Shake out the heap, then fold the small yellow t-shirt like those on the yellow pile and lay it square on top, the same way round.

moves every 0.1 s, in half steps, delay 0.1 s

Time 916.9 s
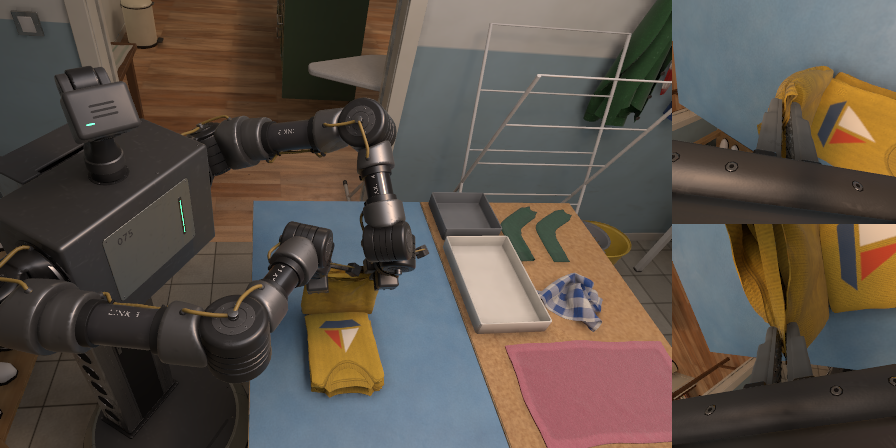C544 R514721432511587548512547413007e479653344 L548721437494588547512547413006e530624450

R504512463 L504512463
R504514463 L504514463
R505516462499500498500 L504516463
R505520465 L505520465
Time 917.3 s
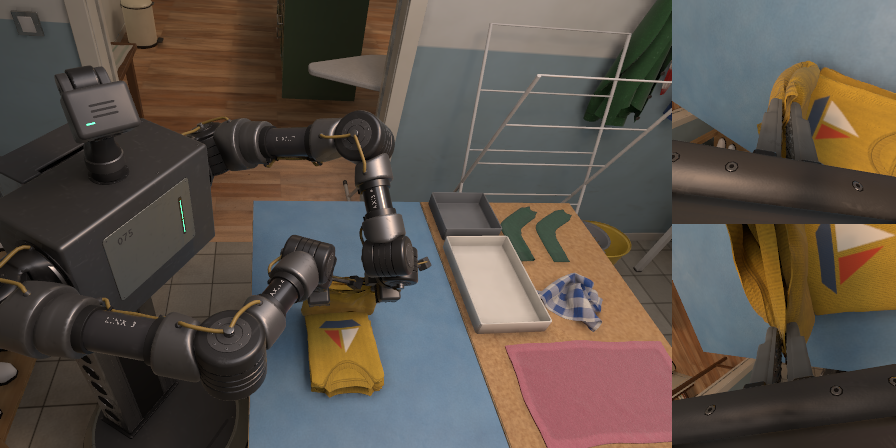C544 R515723425511587548512547413007e478655338 L549723430494588547512547413006e529627442

R503522466 L505522465497498500500
R503524466 L505524465
R505522465498500501500 L506522467
R505522468e495502481 L505524468499500498500
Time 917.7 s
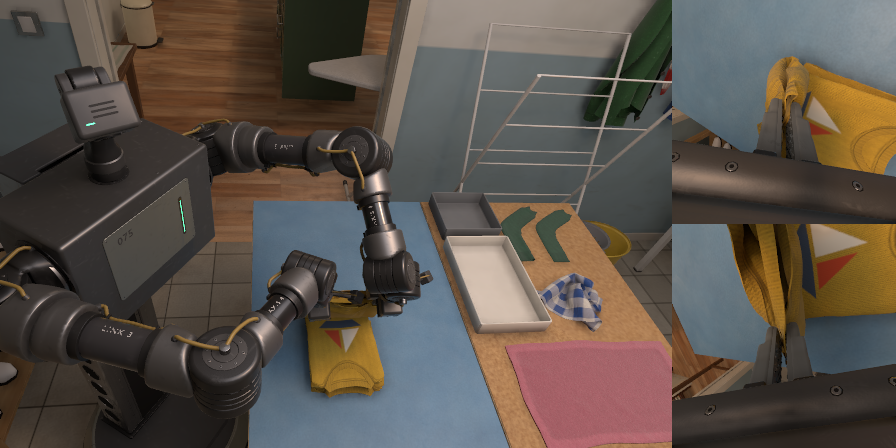C544 R516727418511587548513546412007e477658332 L550727423493589546513546412006e528632436

R505524468497500500500e495504484 L503524469
R505526468497498500500 L503526469
R504526471 L503526469497500500500
R506526469497498503500 L506526469
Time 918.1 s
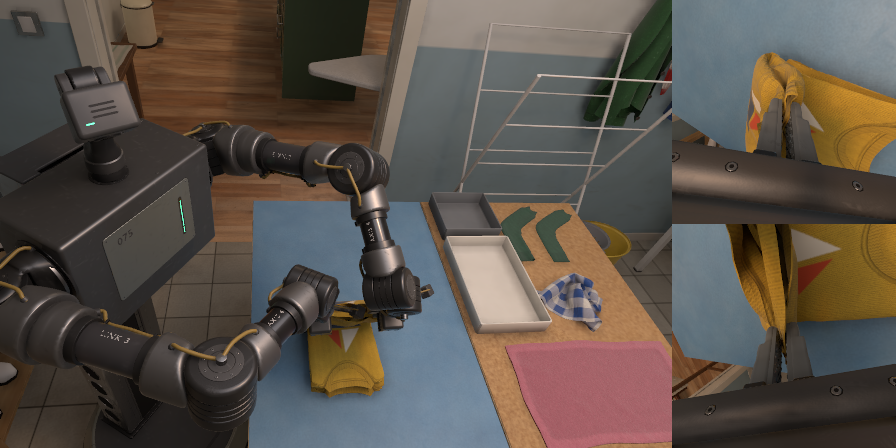C544 R517732412511588546513545411007e476659329 L551732416493589545513546412006e526637430

R503528469 L504528471497500500500
R503528472497500503500 L503528472497500500500
R503528472497500503500 L503528472496500498500
R503528472497498503500 L503530472
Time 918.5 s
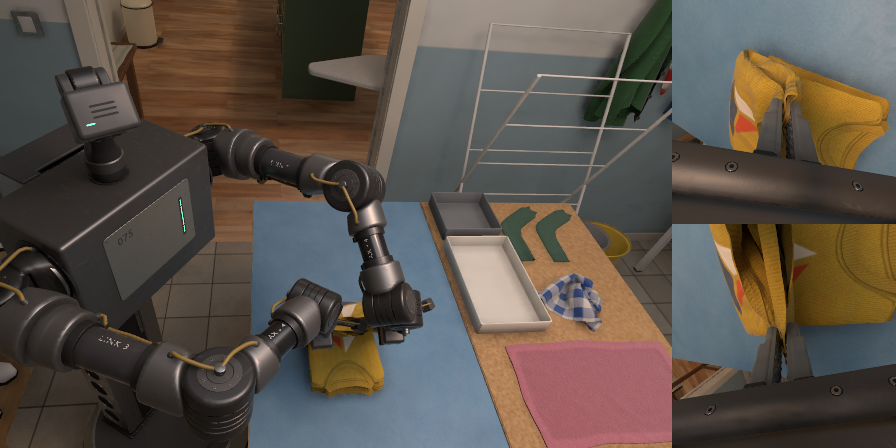C544 R518738405509589544513543411007e475662326 L552738410493590543513544411006e525644424

R503530472497498503500 L504530473
R504530473497498503500 L504530473497500500500
R504530473497498503500 L504530473
R504524479497498503500 L502526480
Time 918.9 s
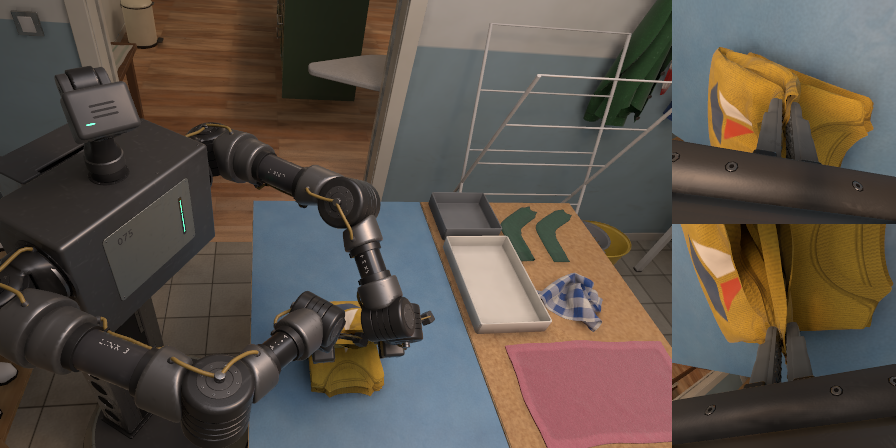C544 R518743400507590543513542410007e475665325 L552743405494591542513542410006e523649420

R501520486 L501520486499500498500
R499510493 L501510492
hold
hold
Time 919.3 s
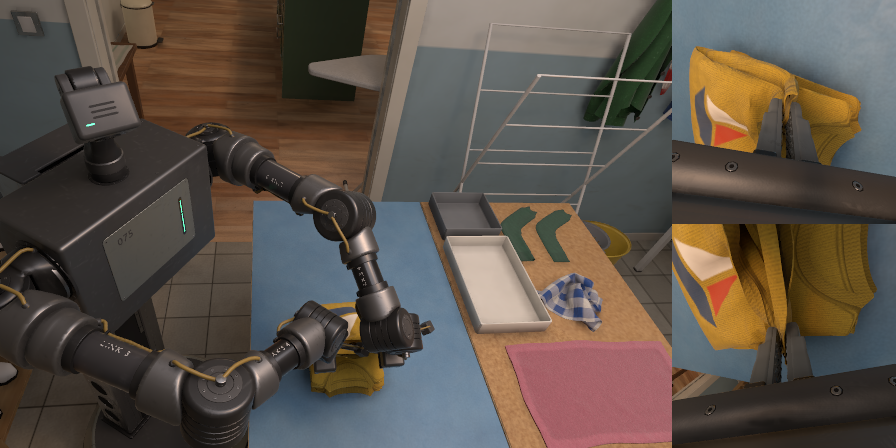C544 R519747397505591542513541410007e474667325 L553748402494591541513541410006e521654417

hold
hold
hold
R500500500
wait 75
R500502497 L500502497
R499506493 L499506493
R501514489500500503500 L500512487498500501500
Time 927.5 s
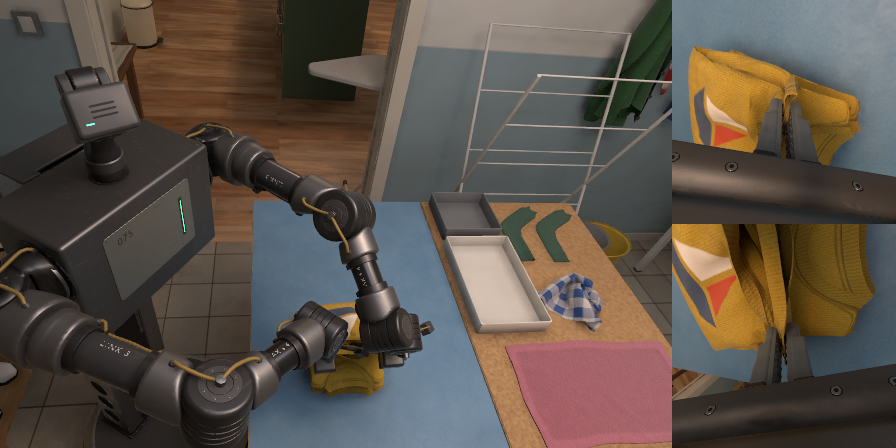C544 R519747397505591542513541410007e474666325 L553748402495591541513541410006e521654417

R501518486 L500516484
R500520487 L501520486
R501520489e496504495 L501522489
R501518492 L501518492
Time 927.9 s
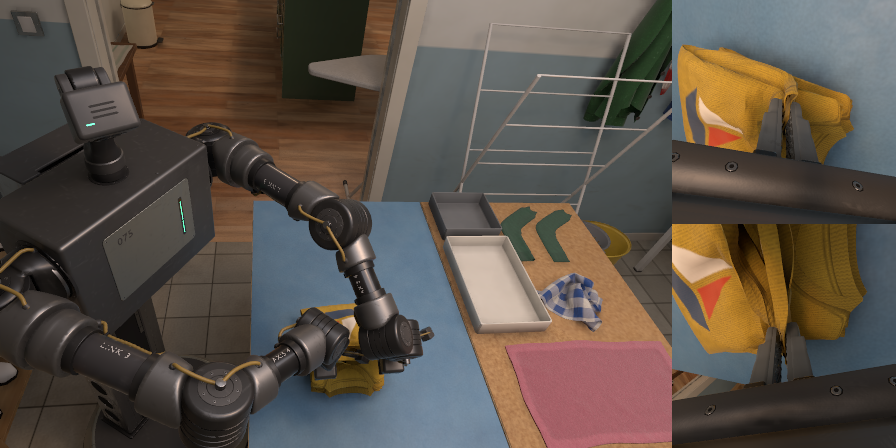C544 R519751395504591541512541410007e474668324 L553750399494591540513541410006e520658414

R502514493 L501514494
hold
hold
R499502498
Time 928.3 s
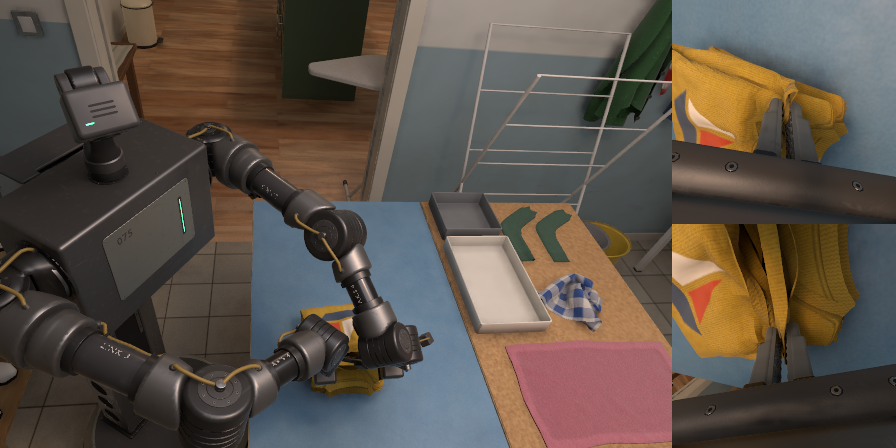C544 R519753393504591542512541410007e474669324 L553753398494591540513541410006e518663412

hold
hold
hold
R500502500498500501521 L500502500500500500522
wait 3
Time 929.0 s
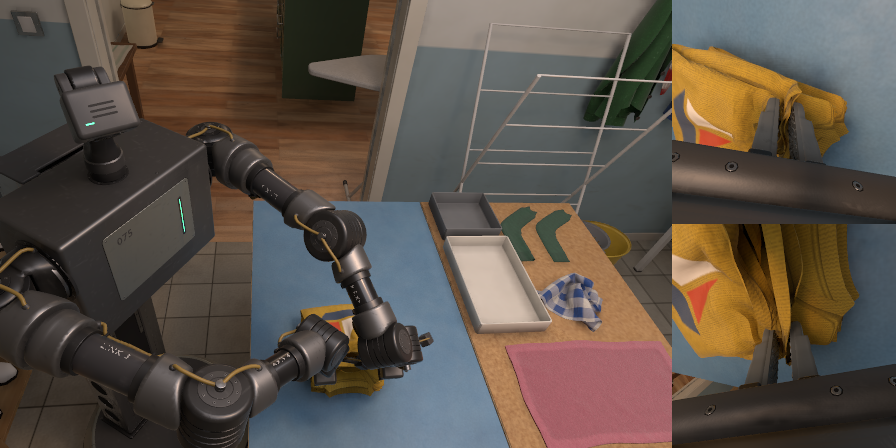C544 R519753393504591541512541409020e474669324 L553753398494591540513541410018e518663412

hold
hold
hold
R500500500
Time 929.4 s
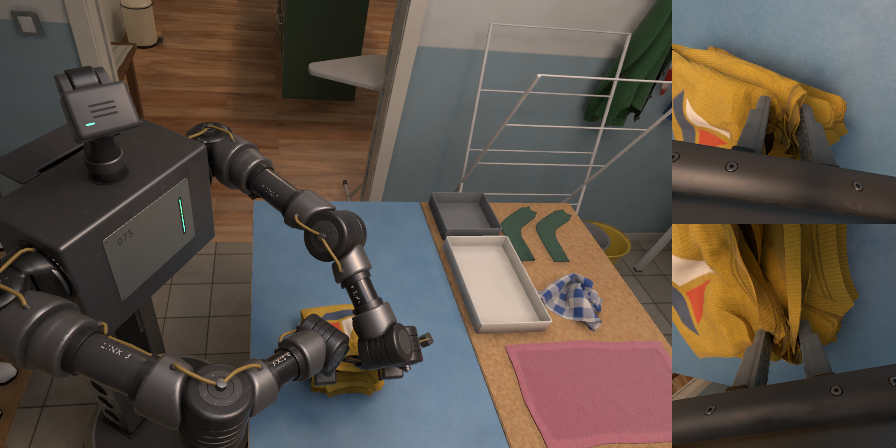C544 R519753393504591541512541409028e474669324 L553753398494591540513541410028e518663412

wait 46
R499500498497500497503 L500500497497500500503
R499498496495500497510 L502498496494500499510
R501498492490500498500 L502498493492500499500
R501498492487500497508 L501498492487500497508e528486534
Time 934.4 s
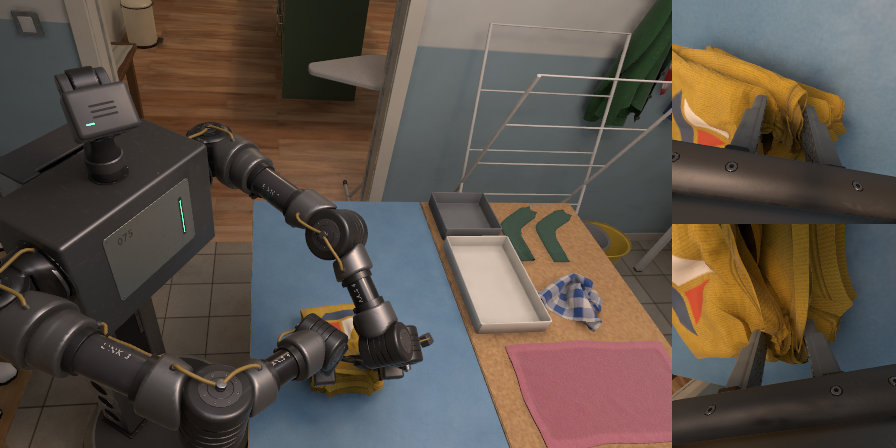C544 R519753393505592540513539409038e474669324 L553753398494592539513539409038e519662413

R502498490485500497500 L501498489486502499500
R501498489485500497508 L502496490485500497508
R501498489486500499500 L501498489486500499500
R500498487487500497509 L500498487485500497509
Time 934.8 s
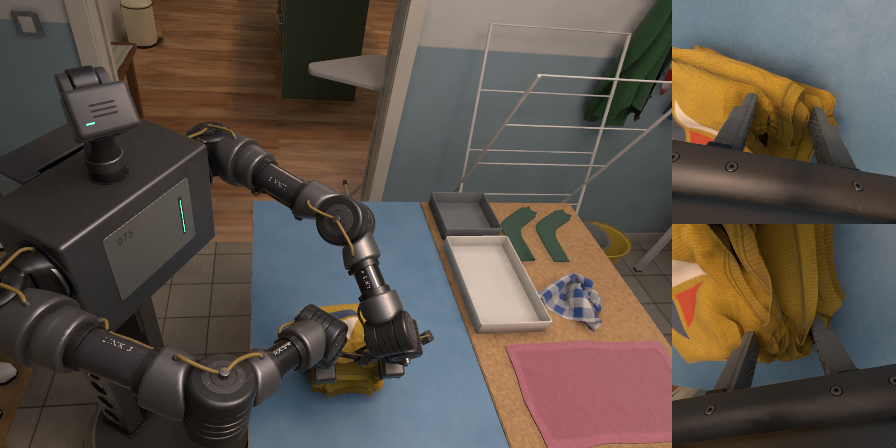C544 R520753391507595531513530406054e475665327 L554753396496595531513531406054e524659419

R503498487486500496500 L501498486486500499500
R501498486485500497505 L503498487486500499505
R501500492487500500500 L502500490487500500500
R501500494492500499500 L499500493489500499500
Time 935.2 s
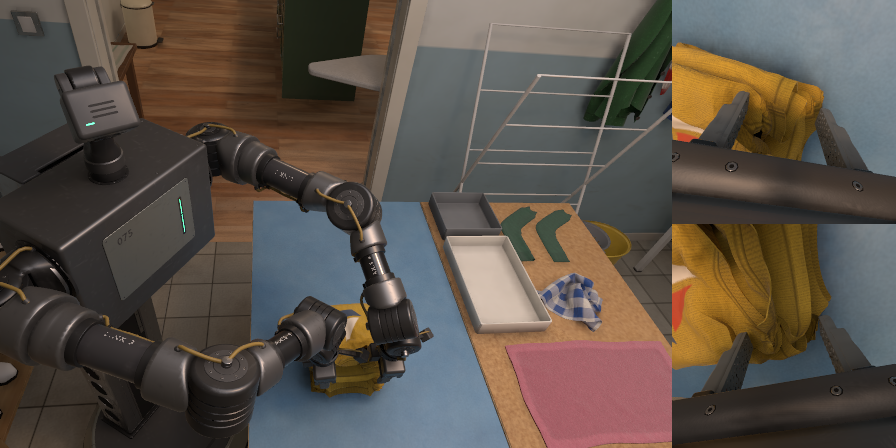C544 R520753388509597523514521403068e476663330 L554753393497598522513522403068e527656425

hold
R500498497
hold
hold
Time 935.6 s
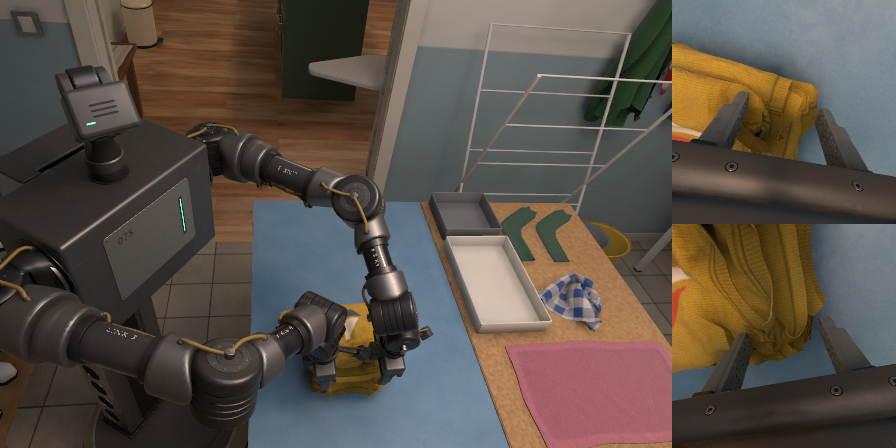C544 R520753388509598519514517403068e477662331 L554753392498599517513517402068e529655429

hold
hold
L500498500
hold
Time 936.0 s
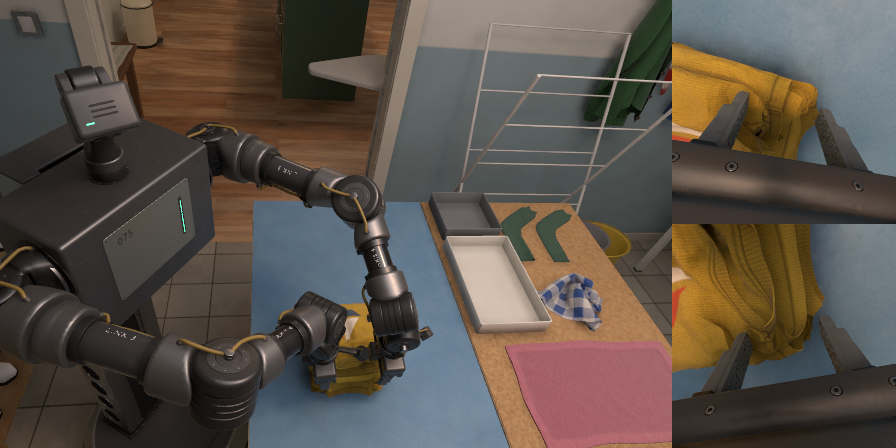C544 R520753388509598519514518403068e477662331 L554753392498599517513517402068e529655429

hold
hold
hold
R500488500498500501500 L500490500
R498476501497500503500 L500476503
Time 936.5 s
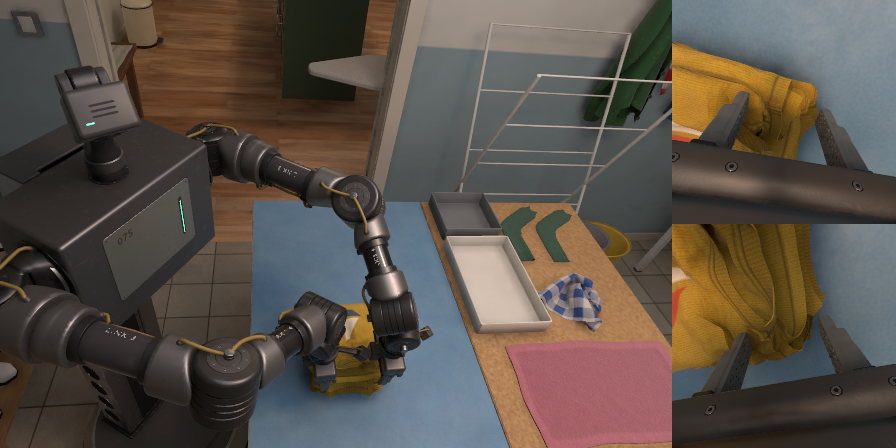C544 R520752388509598519514518403068e477662331 L554752392498599517513517402068e529655429

R498458504496500501500 L501458504497500500500
R496450508494500499500 L499448508494500502500
R496444511493500498500 L502444512493500503500
R493444516492500496500e501454517 L503444516492498506500
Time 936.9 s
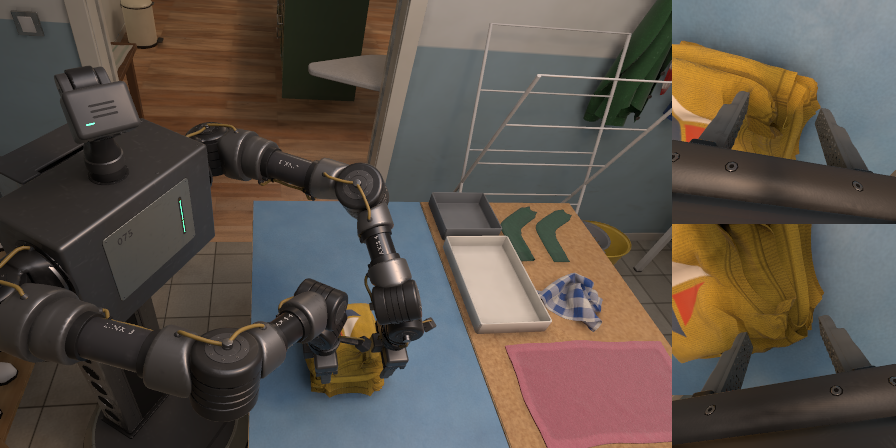C544 R520744388509598516514515402068e477657332 L554744393497599515513515402068e531650432

R488446520493500495500e500450518 L506446521492498506500
R485448523493500495500 L507448525492498506500
R485458520 L507458525494500505500
R488468517496500498500 L506468521495500504500
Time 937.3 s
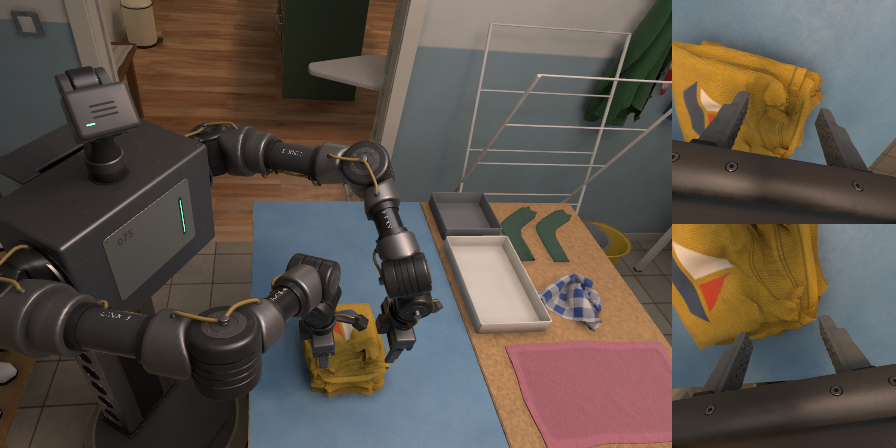C544 R517734392512599511514510401068e477648336 L555734397493599509514510402068e533643441

R492484509 L502484512
hold
hold
hold
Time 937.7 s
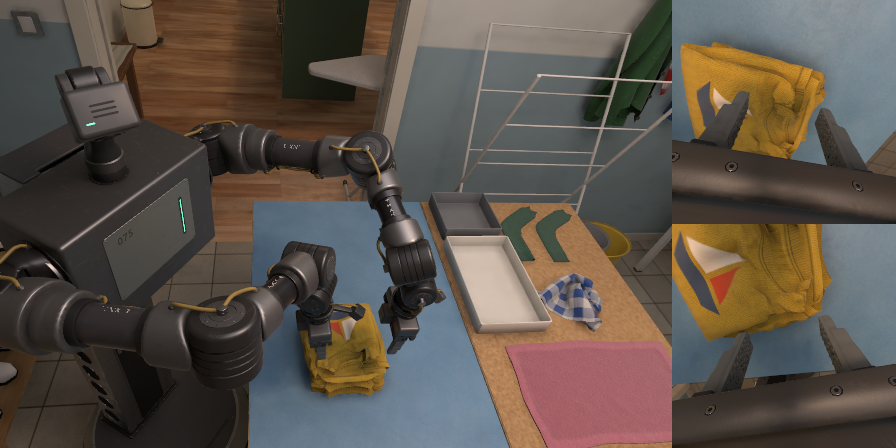C544 R516731394512599510514508401068e477645337 L556731399492599508514509401068e534640445

hold
L496502501500500500493
L490506500501500502479
L482510500503500500500
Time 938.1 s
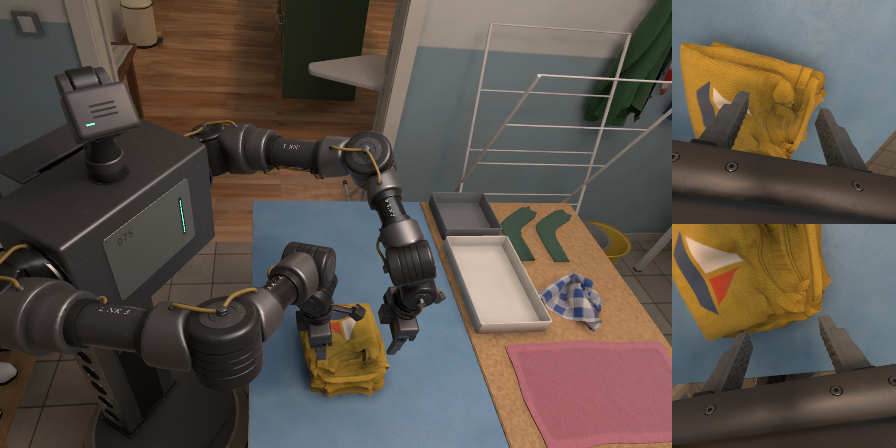C544 R516731394512599510514508401068e477645337 L555731399492599508514509401066e534640445

R500500500 L476512499506500501474
L476514499
L479518499506500501489
L482520500
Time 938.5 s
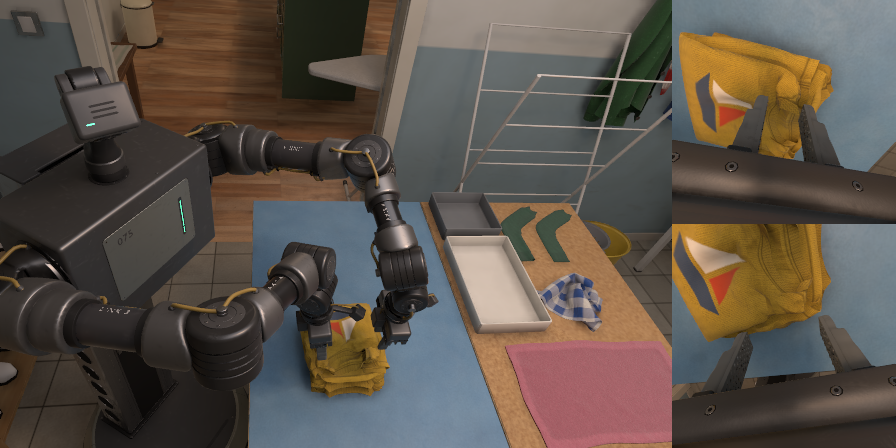C544 R516731394512599510514508401068e477645337 L551734399492599511514512402026e534641444

L483520498503500500495
L485520497
L485524497501500502494
L487526497
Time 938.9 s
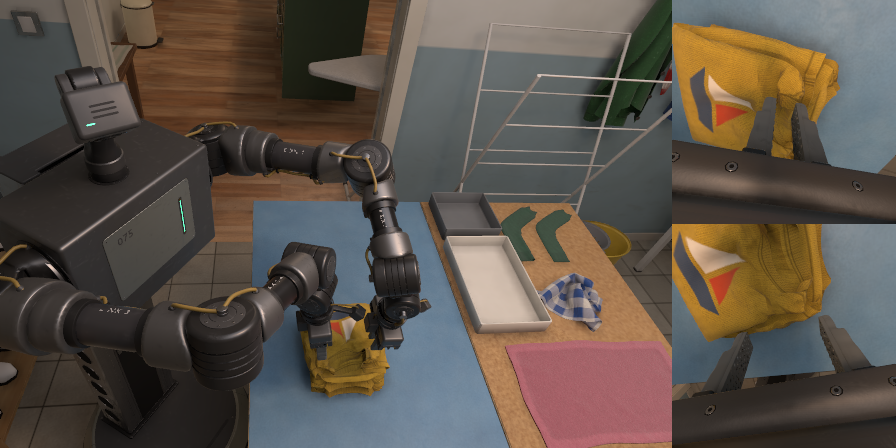C544 R516731394512599510514508401068e477645337 L548738399491599513514514402012e534644443

L492526499
L497524497
L499524493
L503524487
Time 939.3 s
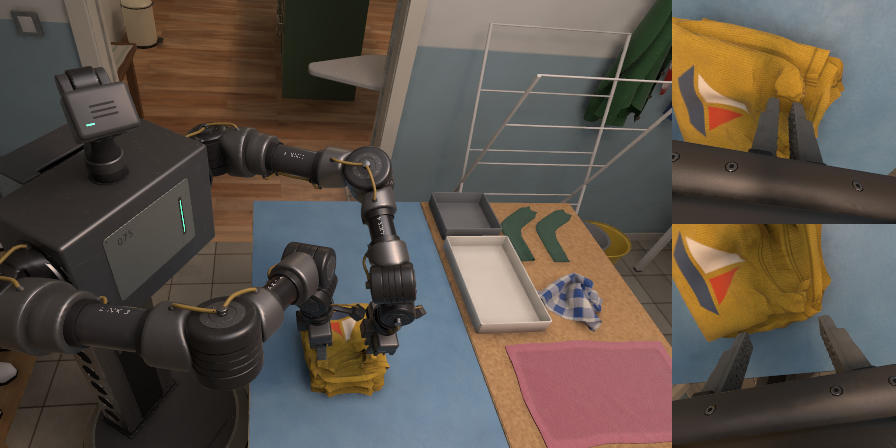C544 R516731394512599510514508401068e477645337 L547743398491599513514514402012e534647442

L503524485
L505524483
L504524486
L506524488
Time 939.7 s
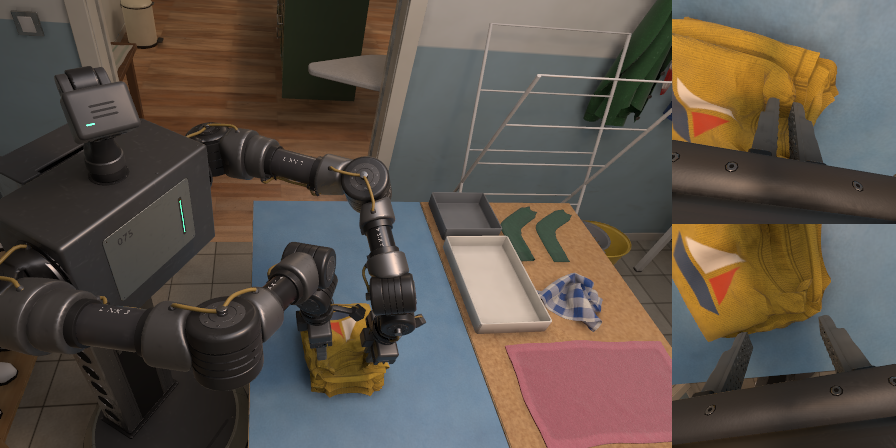C544 R516731394512599510514508401068e477645337 L547748396491599513514514402012e533651438

L504522486
L504518489
L502514490
hold
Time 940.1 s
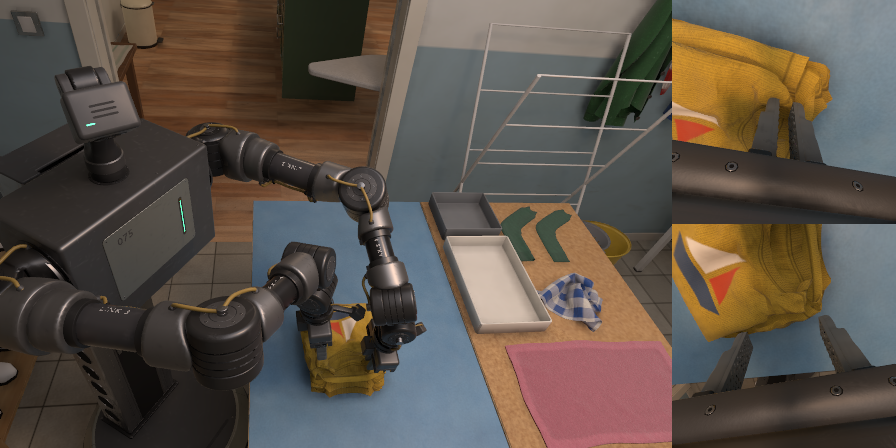C544 R516731394512599510514508401068e477645337 L548752393491599513514514402012e532655435

hold
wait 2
L500502500
L502506499
L502508499
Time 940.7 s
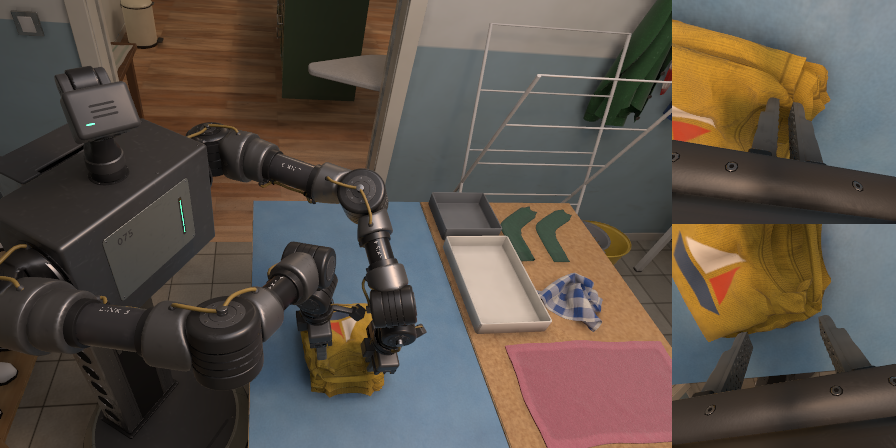C544 R516731394512599510514508401068e477645337 L549752393491599513514514402012e532656434

L502506499
L500506500e500496497
L499506498499500498500
L499508498
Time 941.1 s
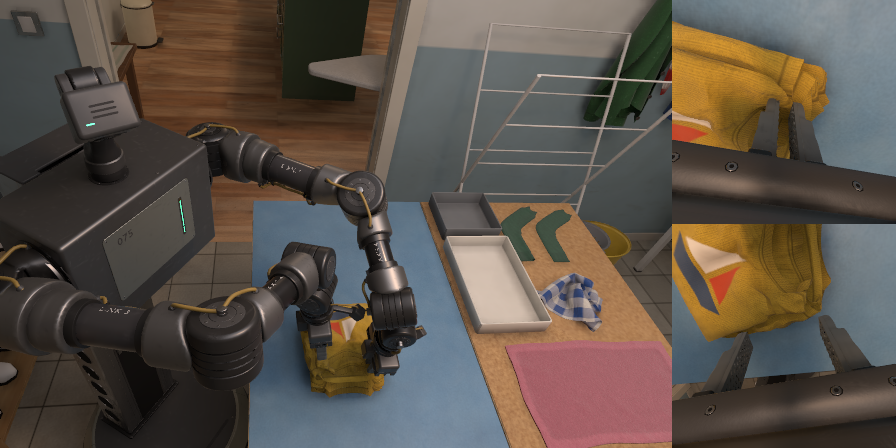C544 R516731394512599510514508401068e477645337 L549754393491599513514514402012e532656433

L500508497
L502508499
L502508499
L502510499
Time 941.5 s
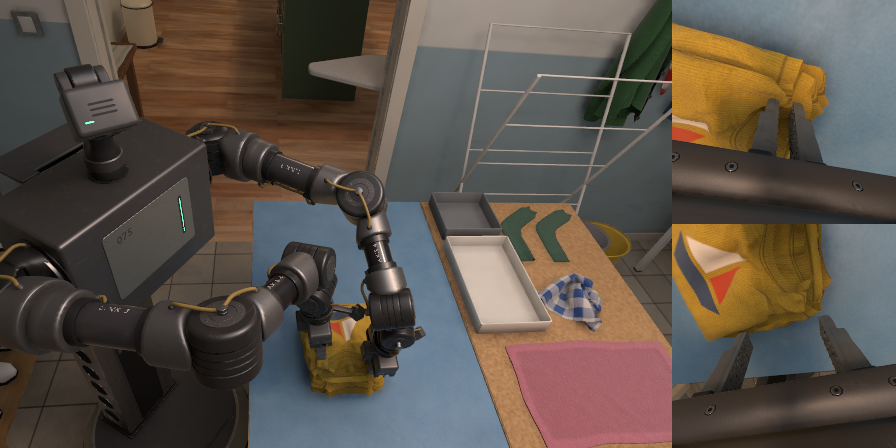C544 R516731394512599510514508401068e477645337 L549755392491599513514514402012e532656433

L500500500
hold
hold
hold
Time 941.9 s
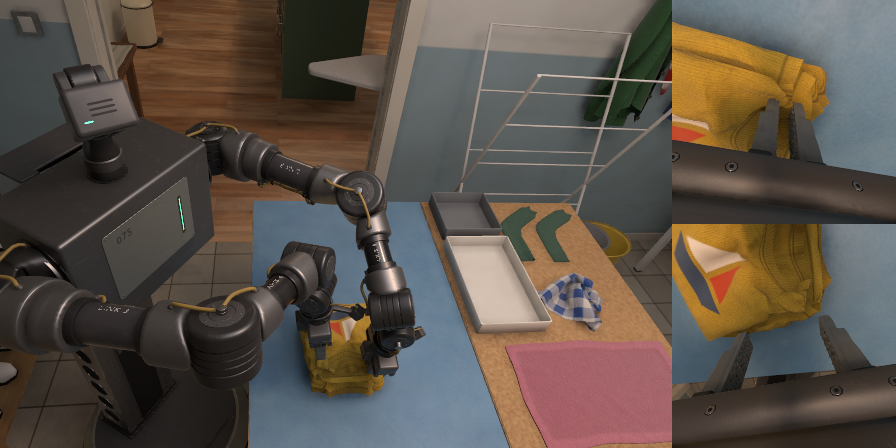C544 R516731394512599510514508401068e477645337 L549754392491599513514514402012e532656433

hold
hold
L502492499
L500480497500500500505
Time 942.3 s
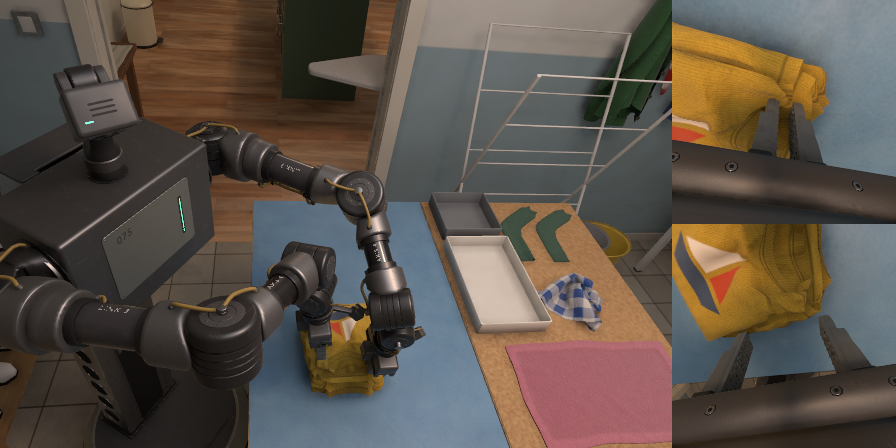C544 R516731394512599510514508401068e477645337 L549754392491599513514514402012e532656433

L500464497
L500454500500500500518
L503448503497500500500
L506448508497500500515
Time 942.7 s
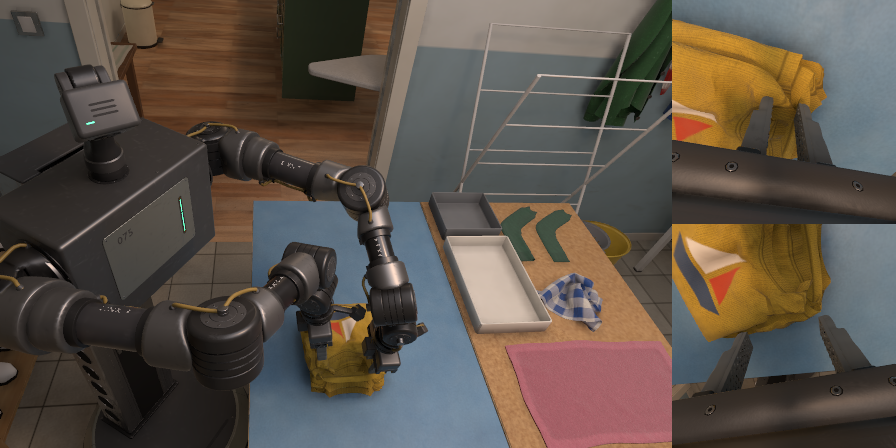C544 R516731394512599510514508401068e477645337 L549749392491599513514514402031e532652434

L513450513497500500500
L518452516497500500515
L523454522494500499500
L523458525494500499509
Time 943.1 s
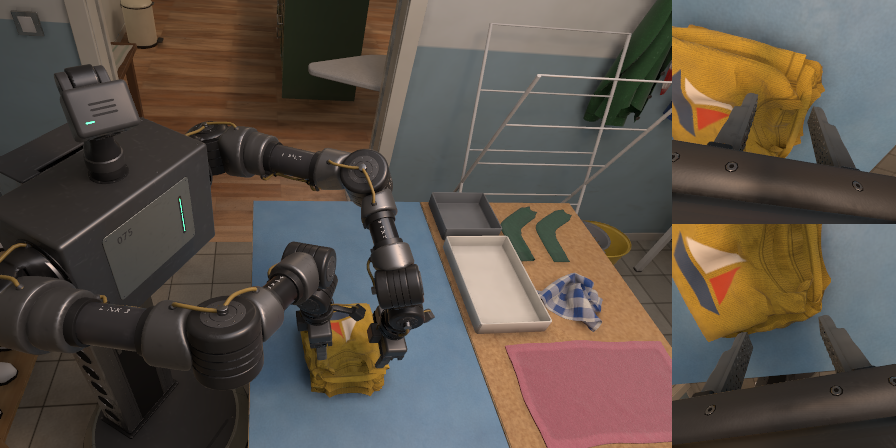C544 R516731394512599510514508401068e477645337 L551739394492599510514511402059e533645439

L523464525
L516474520
L509486511500500500500
hold
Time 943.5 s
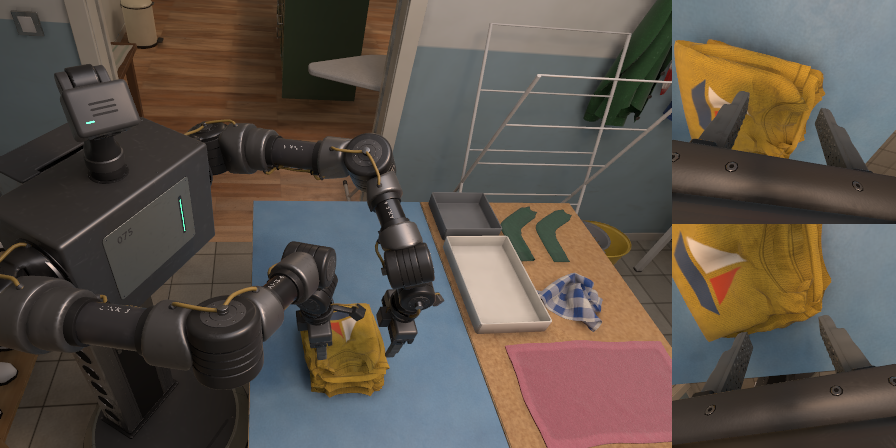C544 R516731394512599510514508401068e477645337 L555732399492599508514509401068e534641445

L500500500
hold
hold
R491502508499500498500 L507502505498500501500
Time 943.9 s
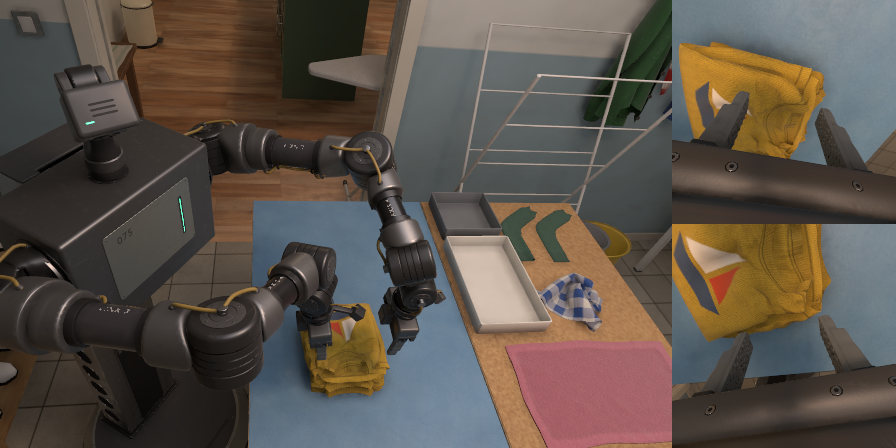C544 R516731394512599510514508401068e477645337 L556731399492599508514509401068e534640445

R481506518 L513506510497500503500
R469514528496500498500 L522514518494498505500
R464520535495500497500 L525520521492498506503
R463526537492500496500 L526526523491498508500
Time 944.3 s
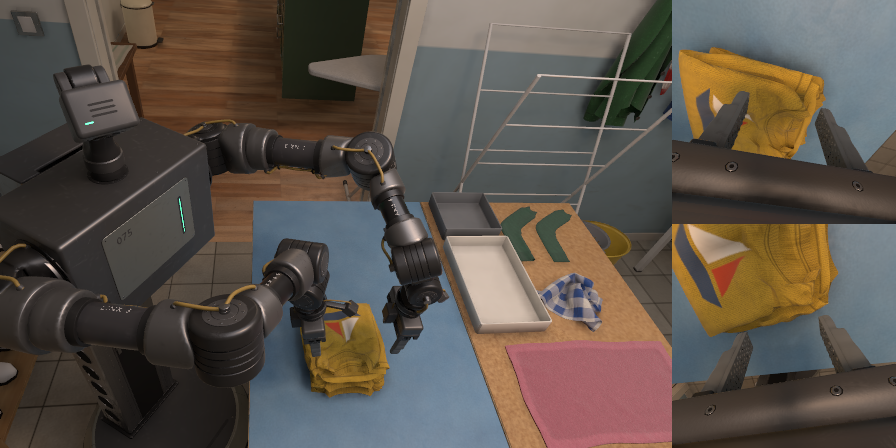C544 R512733397513599508514507401068e477645339 L559733401490599505514507401068e535641447

R465530536493500495497 L524528519491498508500
R468532531493500495500 L520532518491498508500
R472536528493500495500 L517534517492498506500
R476538527 L512538518
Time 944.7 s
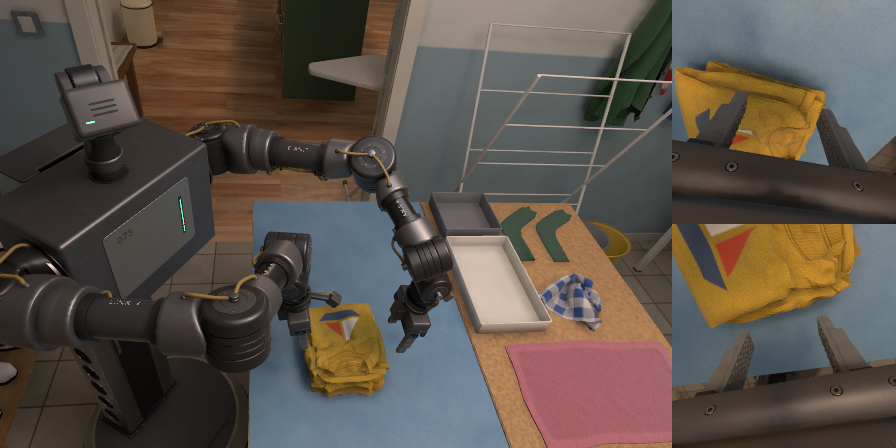C544 R506739404517599504514502401065e479649346 L563739405485599499515501401071e537646451

R479544528 L510544518497500503500
R484548521e504530527 L507548515498500501500
R485552517e503532523 L506552513
R492554509e503550510 L501554507
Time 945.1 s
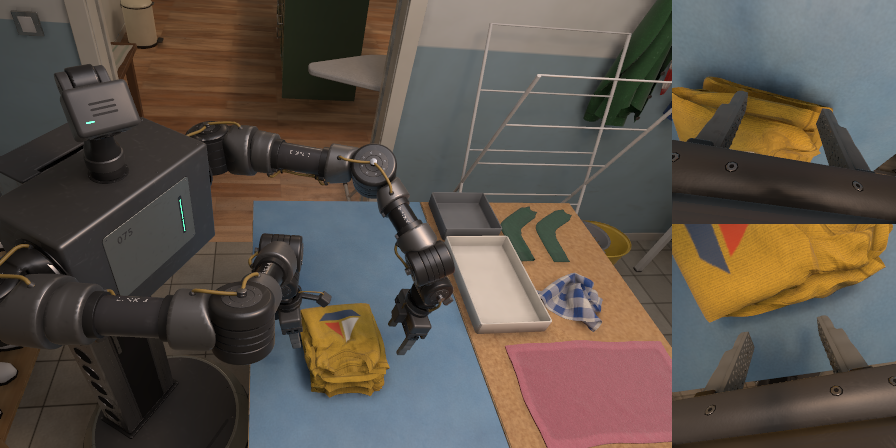C544 R502748409517598502514500401065e480654352 L565747409483598497516500401071e538653453

R497554505e500564500 L498554504
R503546500e499556496 L497546500
R503536497 L496536498
R502520499 L496520498
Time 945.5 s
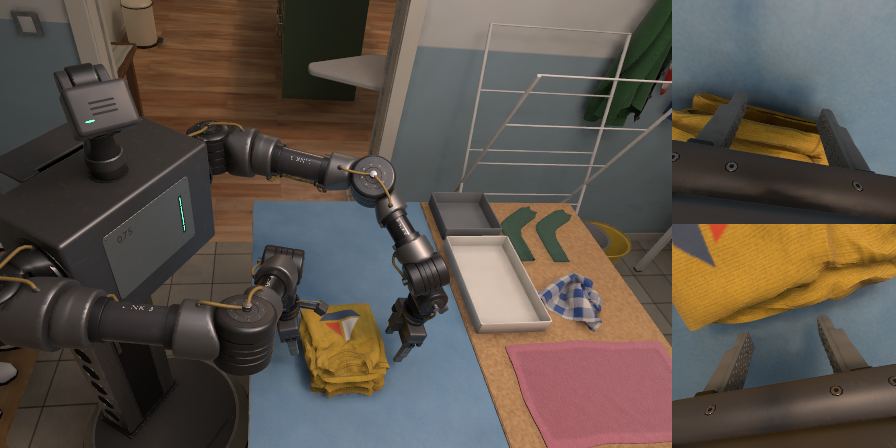C544 R502757410517598503514500401065e480664353 L565757409483598497516500401071e538659453

hold
hold
hold
hold
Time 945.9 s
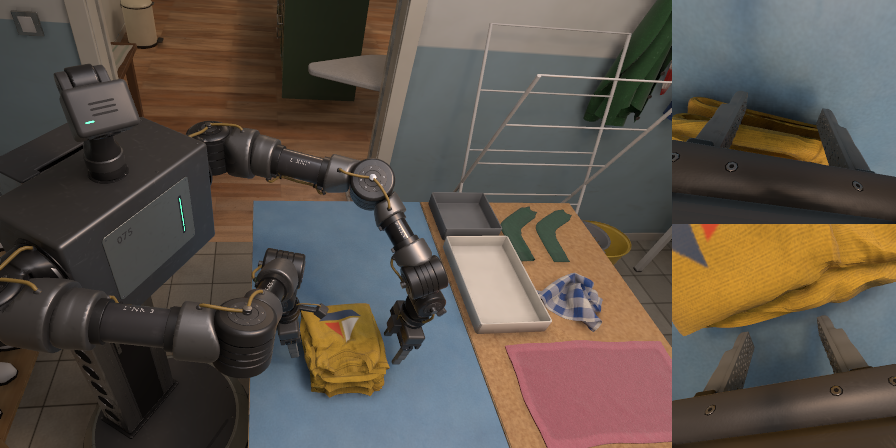C544 R502759410517598503514500401065e480667353 L564759409483598497516500401071e538661452

hold
R503500500 L497500500
R506500501 L492500499
R508500501 L489500499
R511500501 L490498498
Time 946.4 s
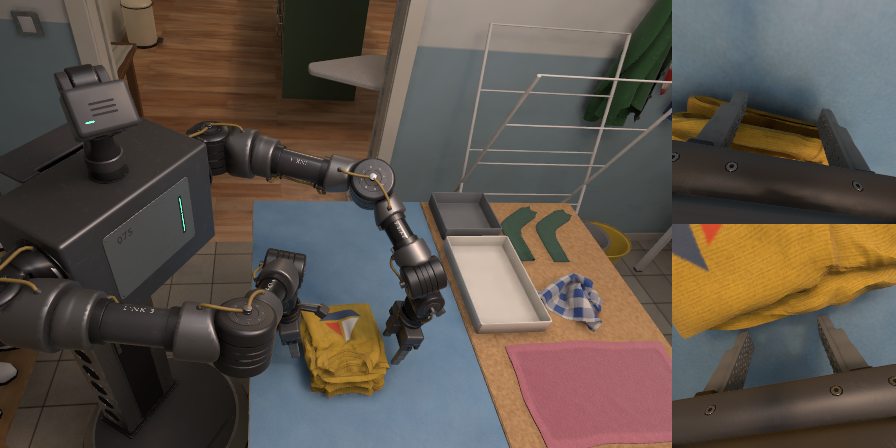C544 R502759410517598503514500401065e480667354 L564759409483598497516500401071e538661453

R511500501 L490498498
R511500501 L489500499
R508500501 L489500499
R508500501 L489500499
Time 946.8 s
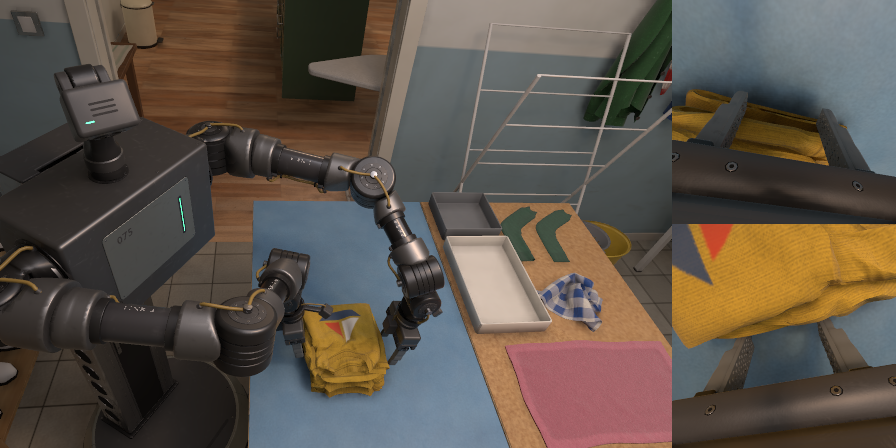C544 R505759410517598503514500401065e480667354 L562759409483598497516500401071e539661454

R510500502 L490500498
R511498501e500512503 L487500497
R511498501e499518498 L487498497
R511498501e499516498 L489498499
